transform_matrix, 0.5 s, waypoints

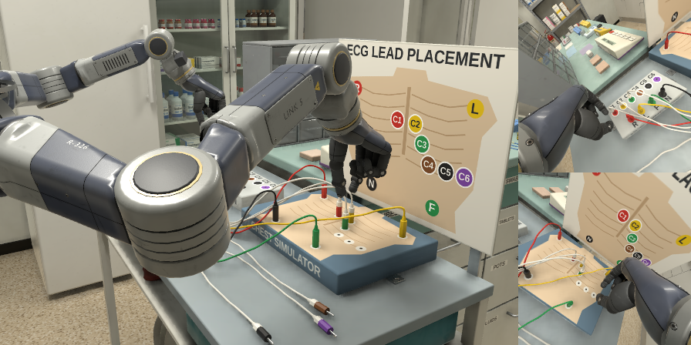R 606 -279 154, 0 12 -99, 99 14 1, 5, tips 15 32 124, 15 61 126, 7 44 74, -10 41 66, -21 39 60. L 602 244 154, -4 -10 -99, -99 16 2, 5, tips 15 -33 124, 16 -62 125, 6 -43 74, -10 -40 66, -22 -39 60. Base. Camera 108 -844 422, 48 82 -31, 86 -51 -1
right matrix: -0.140 0.990 -0.004 0.606 0.983 0.139 0.121 -0.279 0.121 0.013 -0.993 0.154; gripper: 0.005; thumb: 0.015 0.032 0.124; index: 0.015 0.061 0.126; middle: 0.007 0.044 0.074; ring: -0.010 0.041 0.066; little: -0.021 0.039 0.060
left matrix: -0.161 -0.986 -0.041 0.602 -0.981 0.164 -0.103 0.244 0.108 0.023 -0.994 0.154; gripper: 0.005; thumb: 0.015 -0.033 0.124; index: 0.016 -0.062 0.125; middle: 0.006 -0.043 0.074; ring: -0.010 -0.040 0.066; little: -0.022 -0.039 0.060
base: 0.000 0.000 0.000

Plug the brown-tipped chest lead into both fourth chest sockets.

right matrix: -0.108 0.991 0.083 0.514 0.893 0.133 -0.430 -0.343 -0.437 0.028 -0.899 0.145; thumb: 0.015 0.033 0.124; middle: 0.006 0.044 0.074
left matrix: -0.074 -0.997 0.027 0.514 -0.891 0.078 0.447 0.319 -0.448 0.009 -0.894 0.146; index: 0.015 -0.062 0.125; ring: -0.010 -0.041 0.066; little: -0.021 -0.039 0.059
